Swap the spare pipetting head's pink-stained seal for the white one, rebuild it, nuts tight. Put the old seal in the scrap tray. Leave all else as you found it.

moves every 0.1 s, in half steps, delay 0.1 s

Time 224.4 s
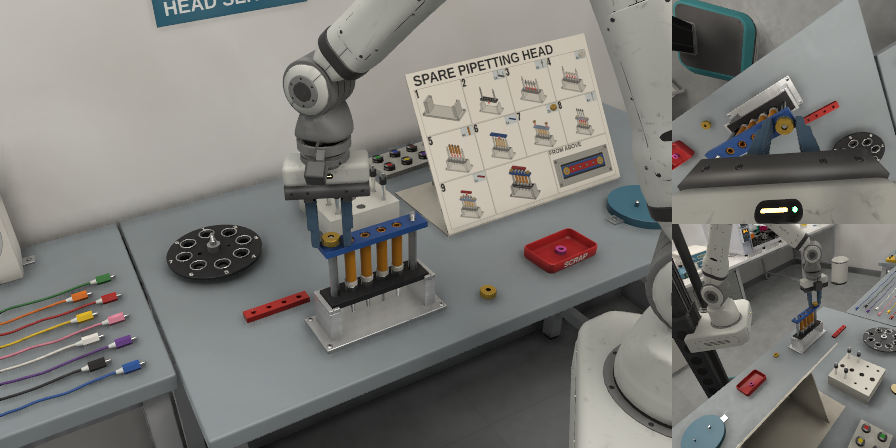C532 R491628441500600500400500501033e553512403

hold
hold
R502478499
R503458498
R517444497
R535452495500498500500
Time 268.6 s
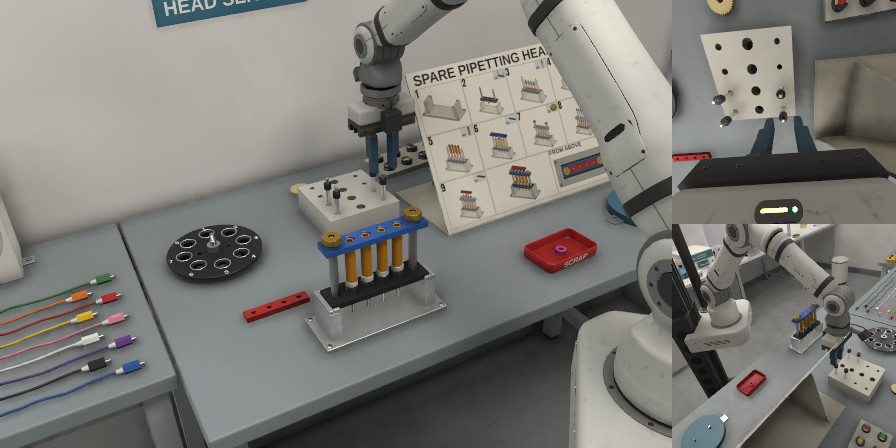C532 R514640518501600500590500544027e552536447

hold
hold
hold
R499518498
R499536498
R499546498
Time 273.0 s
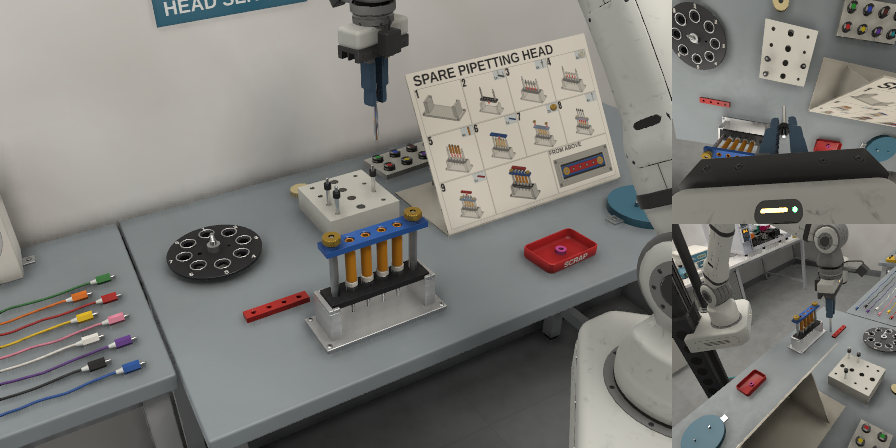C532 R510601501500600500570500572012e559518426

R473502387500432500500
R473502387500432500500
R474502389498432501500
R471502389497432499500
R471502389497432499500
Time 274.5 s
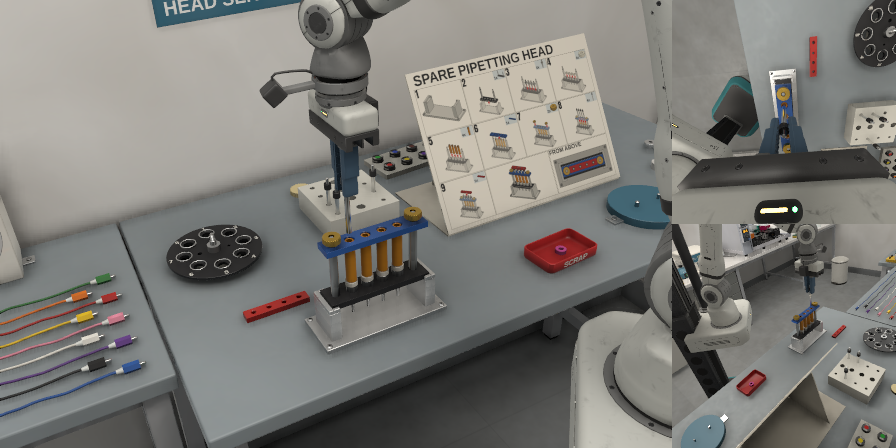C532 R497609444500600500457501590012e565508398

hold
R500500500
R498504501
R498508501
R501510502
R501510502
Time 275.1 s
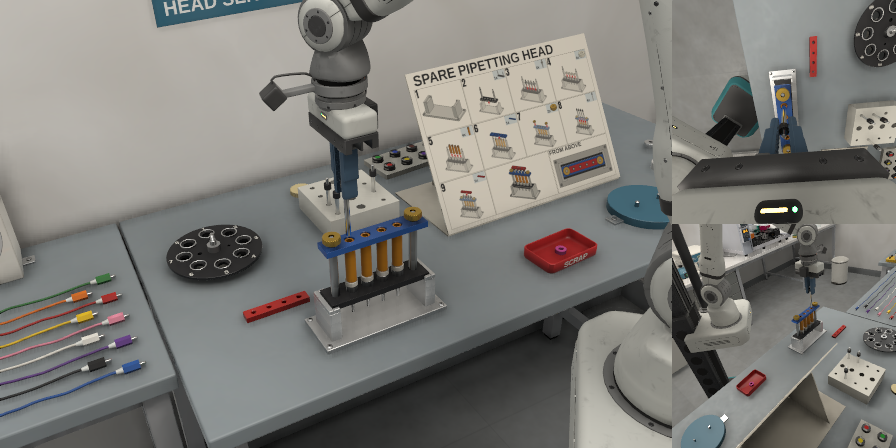C532 R497611444500600500458501591012e564508398

R501508502
R500508500
R500508500
R500508500
R500508500
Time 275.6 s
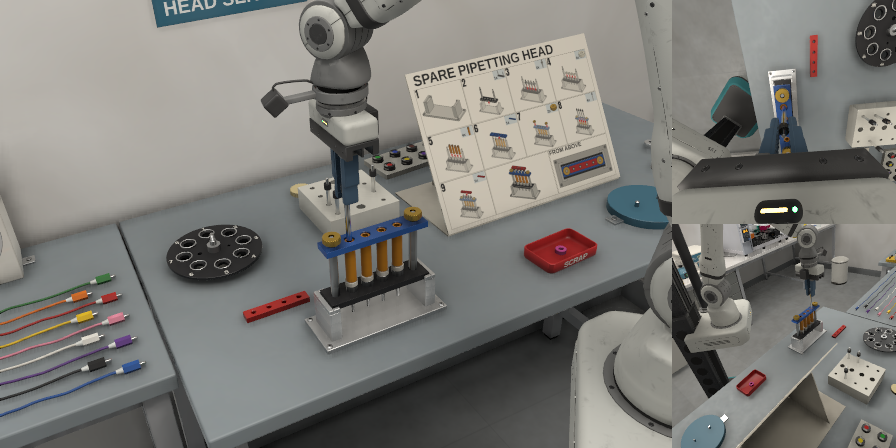C532 R497613444500600500458501591012e564508399

R500510500
R502510499
R502512499
R500512500
R500512500
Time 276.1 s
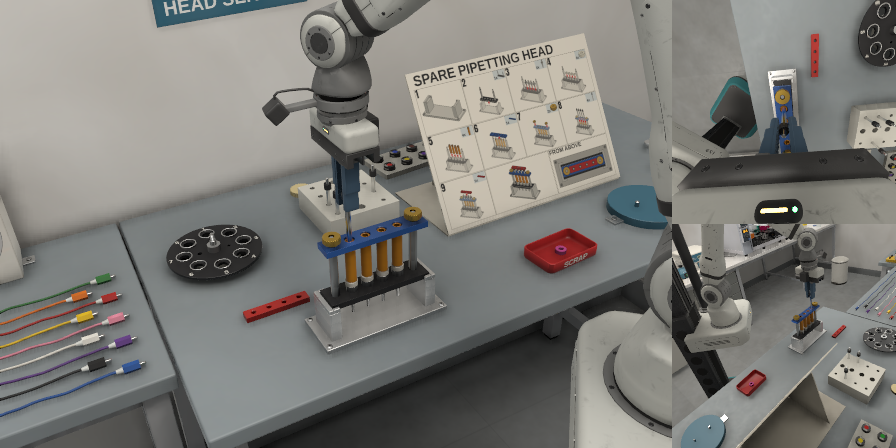C532 R497616444500600500458501591012e563509400

R500510500
R500510500
R500512500
R500512500
R500512500
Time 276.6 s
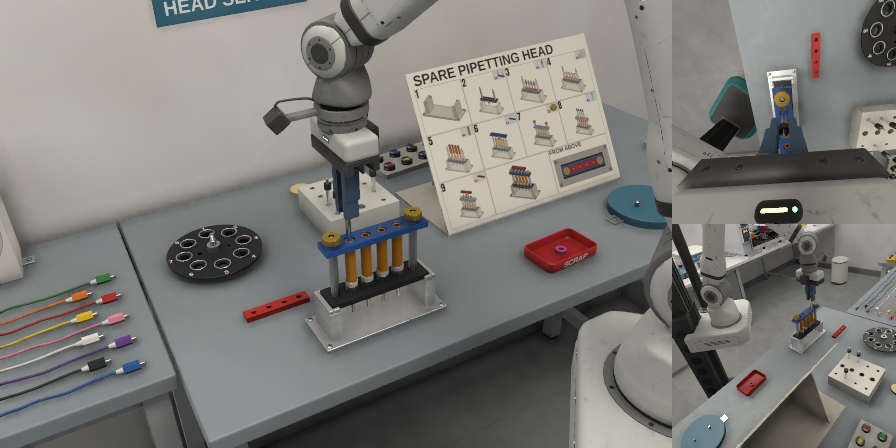C532 R497619444500600500458501591012e561509400

R500512500
R500512500
R502512499
R502510499
R500510500
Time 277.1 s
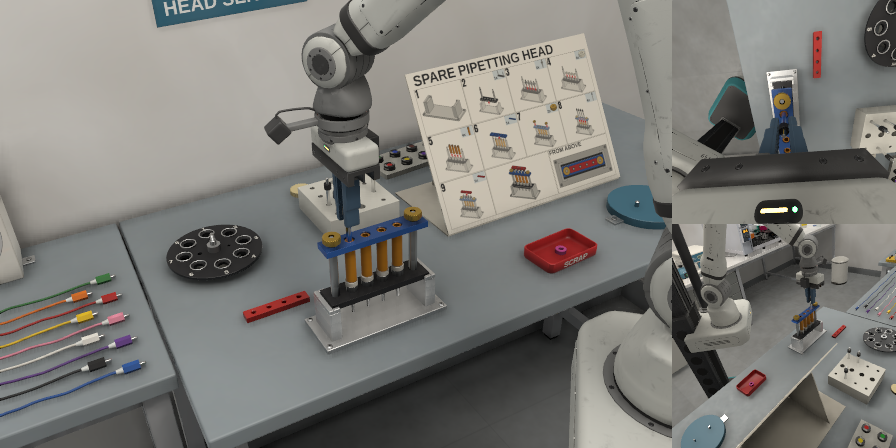C532 R497622444500600499458501591012e560510401

R498510501
R500512500
R500512500
R500512500
R500512500
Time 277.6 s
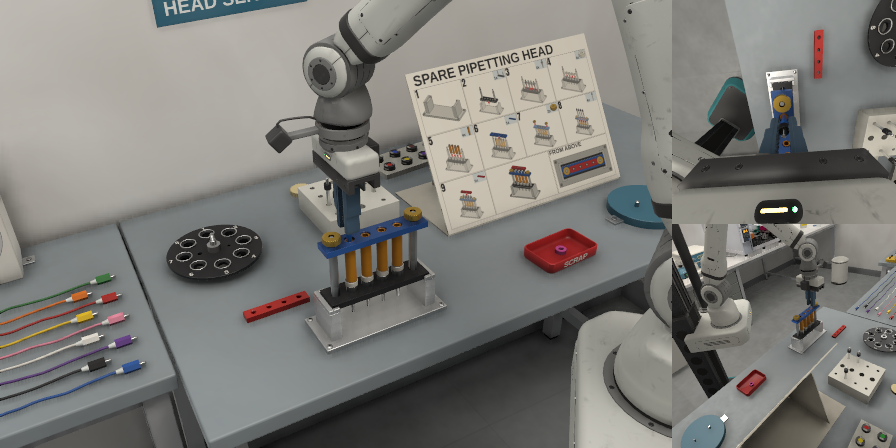C532 R497625444500600500458501591012e558510402

R500512500
R502508499
R502506499
R500504500
R500504500500500500510
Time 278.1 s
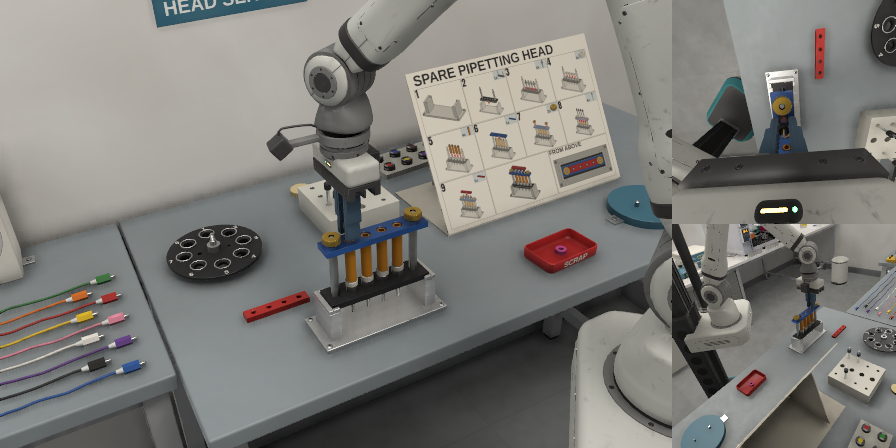C532 R497627444500600500458501591012e557511403

R500502500500500500508
hold
hold
hold
hold
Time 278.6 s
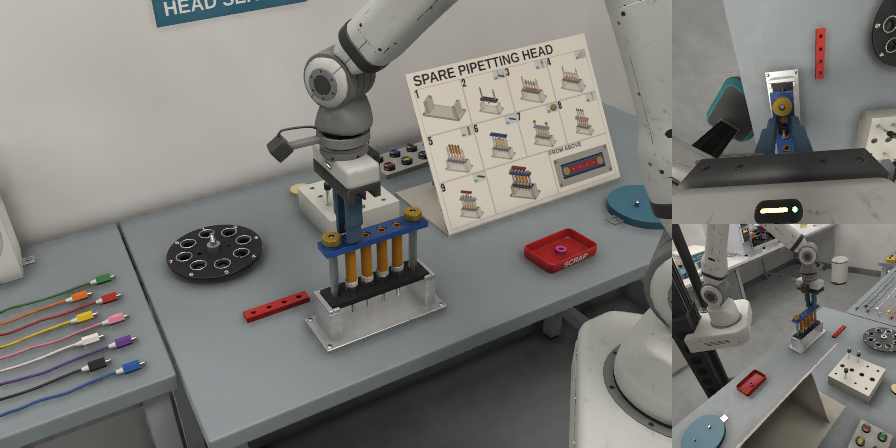C532 R497628444500600500458501591020e557511403

R500478500
R500454500
R500436507500502500500
R500440519500510500500
R495468550500534500500
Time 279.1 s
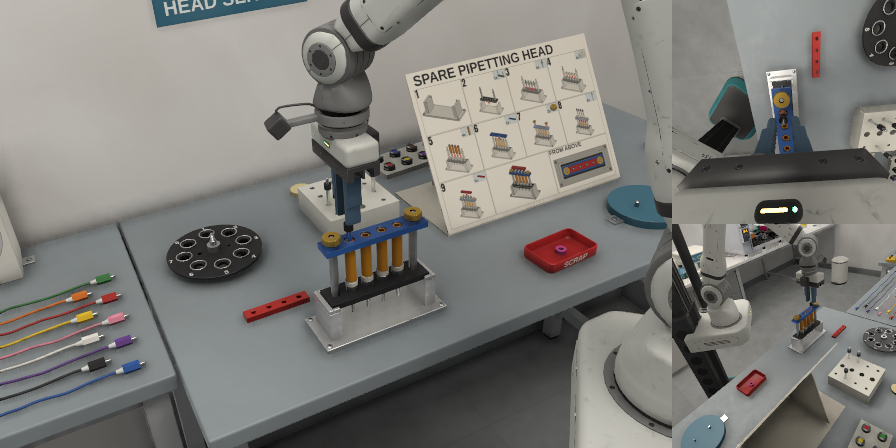C532 R497618445500600500458500591020e560510401

R494500579500558500503
R494524605500574500500
R495530614500580500500
R494532616500582500500
R494532616500582500500
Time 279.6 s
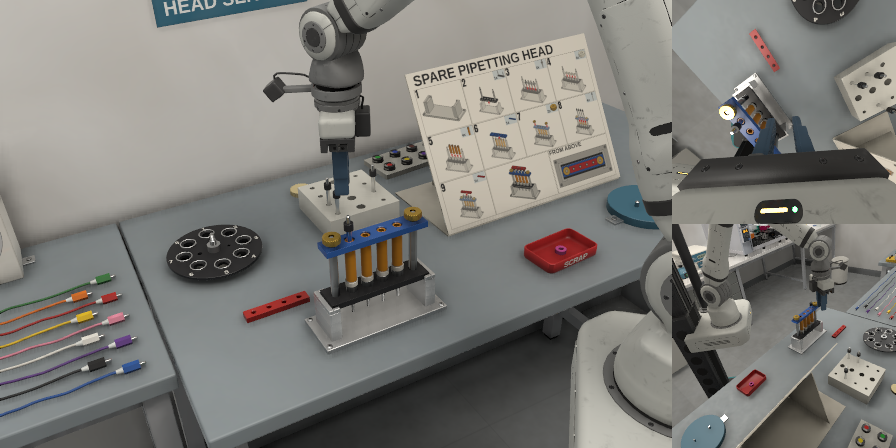C532 R495620467500600499512501599023e555514411

R492532617502582499500
R494532616502582499504
R493532615502582499500
R493534610501580502500
R495542590501566502500
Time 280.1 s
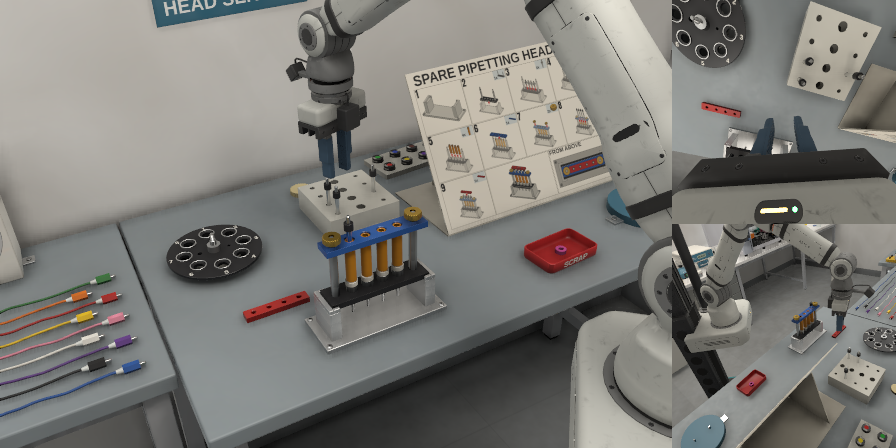C532 R493628496501600499574500567027e546527431

R497550563501548502500
R498552534502524499500
R498548515
R499530503
R500512500501500502500
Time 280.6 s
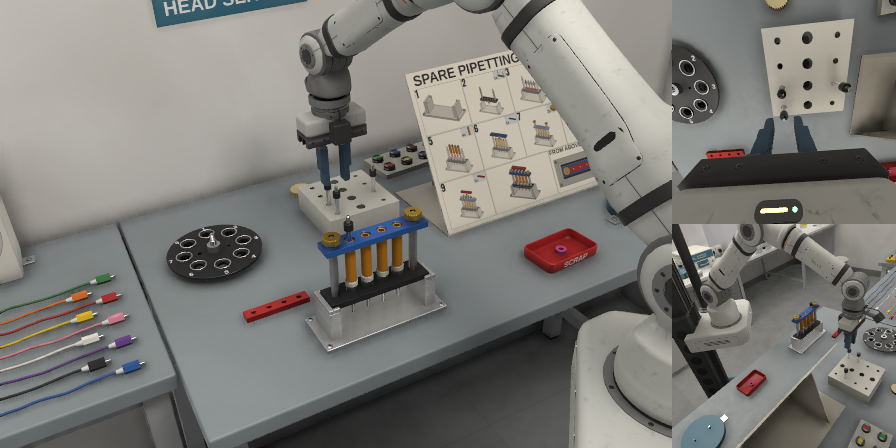C532 R492640508501600500590500543027e542538442

hold
hold
hold
R500516500
R500534500
R500546500
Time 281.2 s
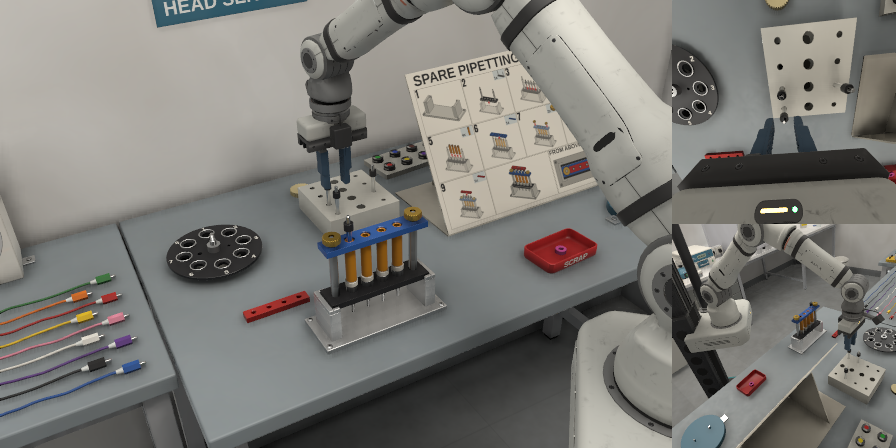C532 R492641508500600500590500543027e542539443

R500540500
R502526499
R502514499
R500506500
hold
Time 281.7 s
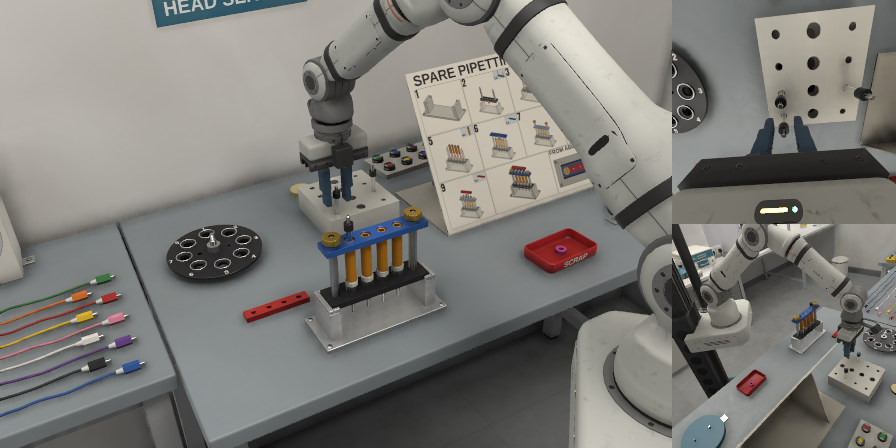C532 R492650508500600500590500543027e540542445

hold
R500498500500500500481
hold
hold
hold
hold
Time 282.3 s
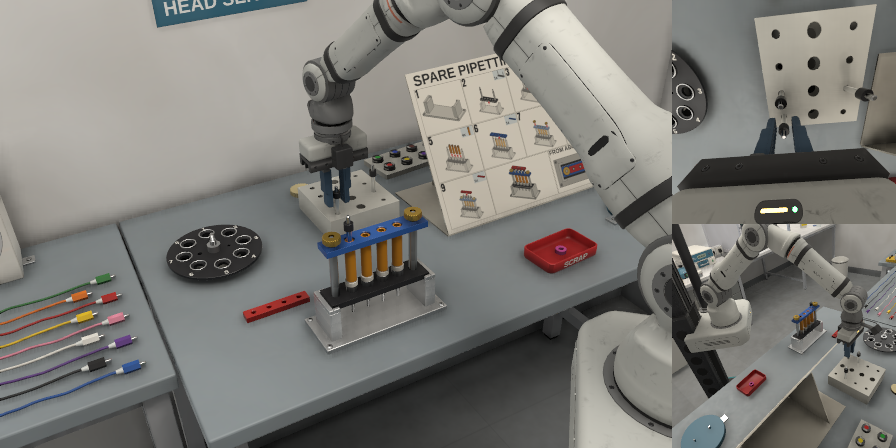C532 R492650508500600500590500543017e540542445

hold
hold
R500500500500500500495
R500500500500500500504
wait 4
R500478500
R500456500
R500436500
R502434496500498500500
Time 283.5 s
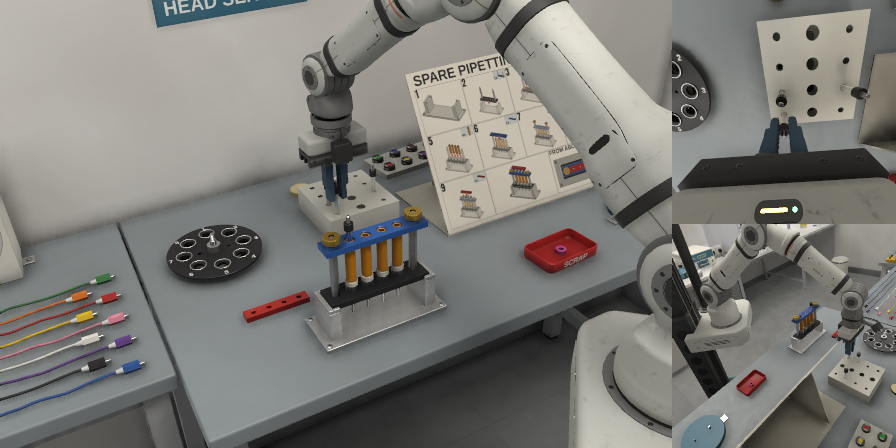C532 R492646508500600500590500543012e541541444

R502432487500492500500
R505436471500480500500
R509442443500460500500
R513446419500440500500
R516448403499430498500
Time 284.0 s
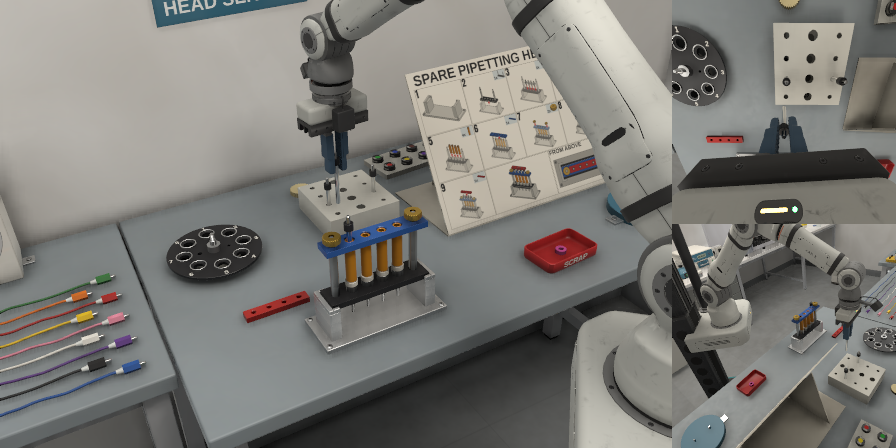C532 R493630502500600500583500555012e545531436

R515450399499426498500
R515450399499426498500
R515450399500426500500
R517448398500426500500
R517450398499426498500
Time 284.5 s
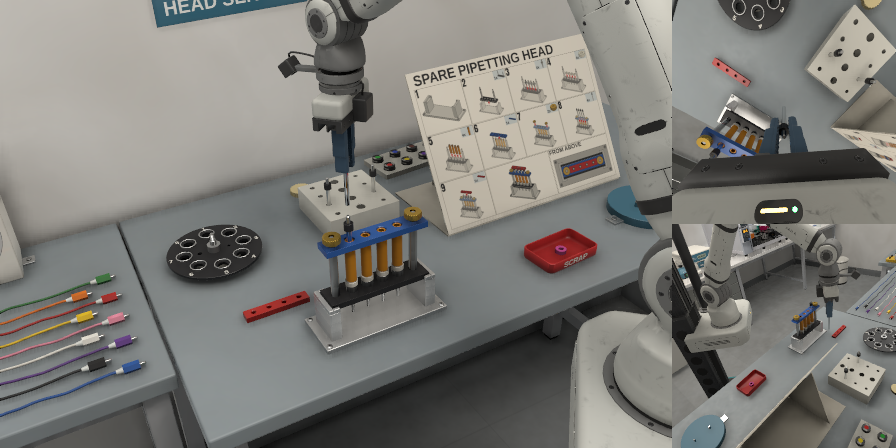C532 R497618477500600500535500594012e554516418

R515450399499426498500
R515452402499426498500
R514460409497432499500
R513474422497442499500
R508502453497464499500
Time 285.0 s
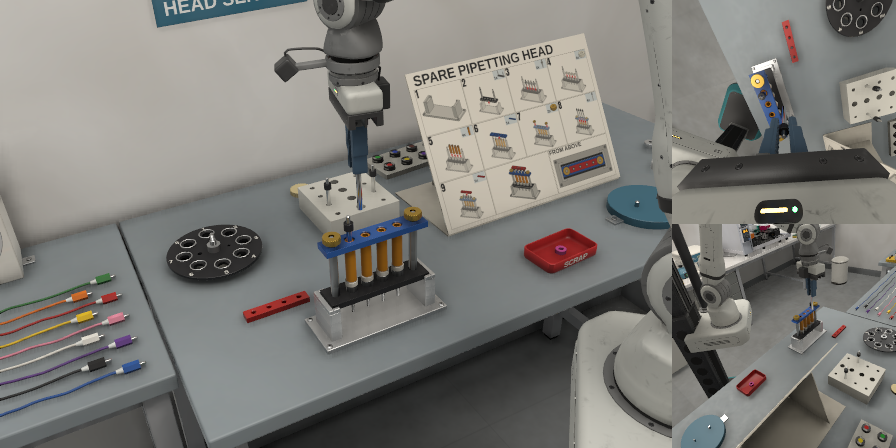C532 R502606453500600500472500596012e567508400

R504524479500486500500
R499528498
R498518501
R500506500
hold
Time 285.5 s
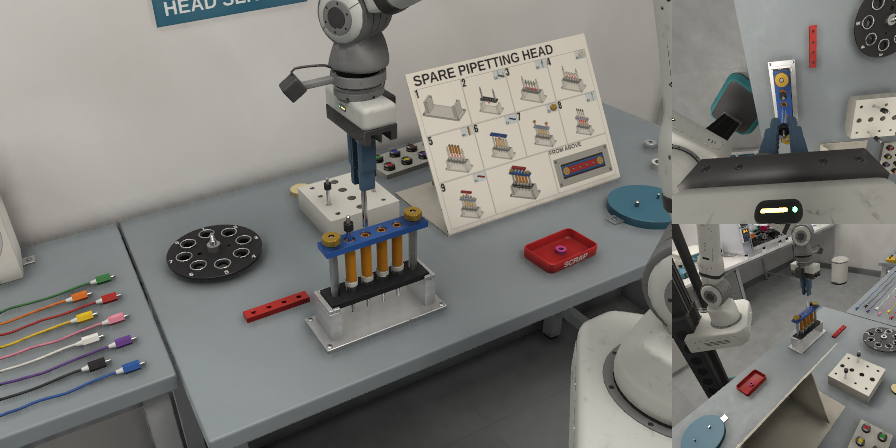C532 R503609447500600500457500591012e568507397

hold
R500500500
R500504500
R500508500
R498512501
R500512500
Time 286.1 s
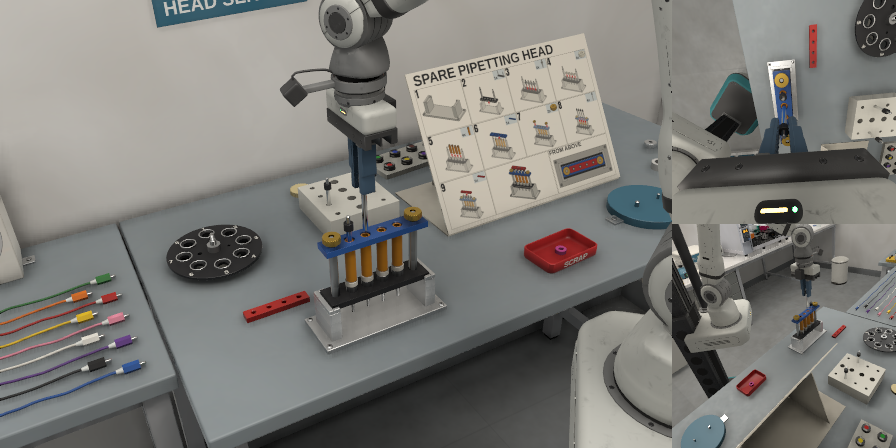C532 R503611447500600500458500591012e568507398

R501510502
R500508500
R500506500
R500506500
R500508500
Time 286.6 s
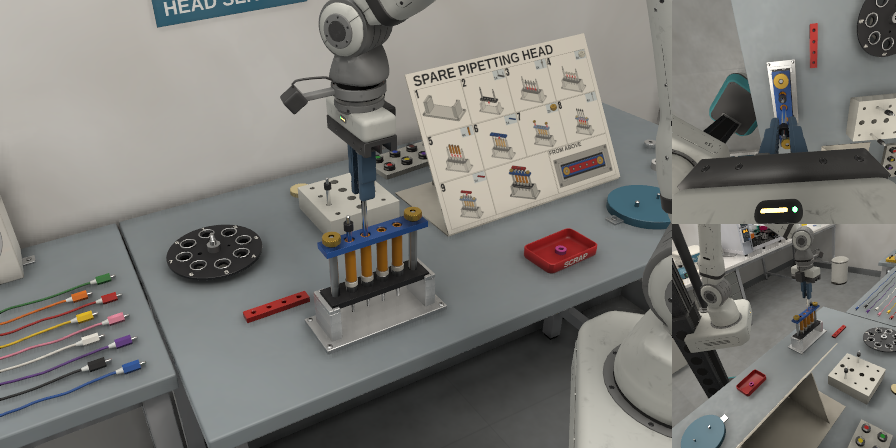C532 R503613447500600500458500591012e567507398

R500510500
R500512500
R500512500
R500512500
R500510500
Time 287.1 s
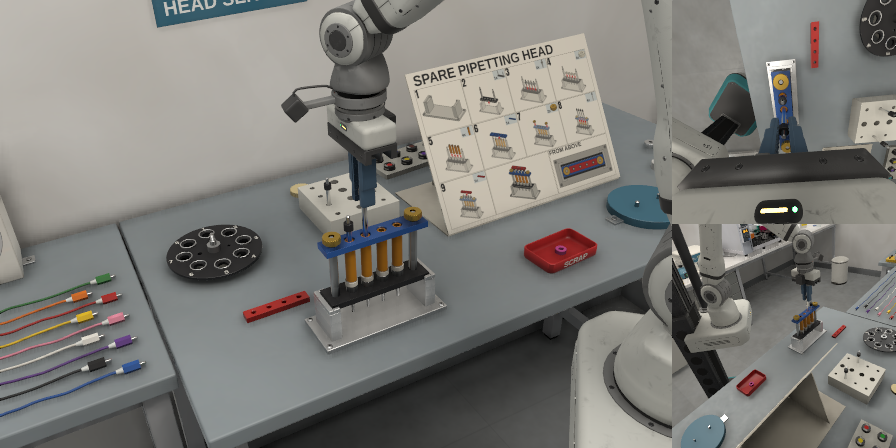C532 R503616447500600500458500591012e565508399

R500510500
R500512500
R500512500
R502512499
R502512499
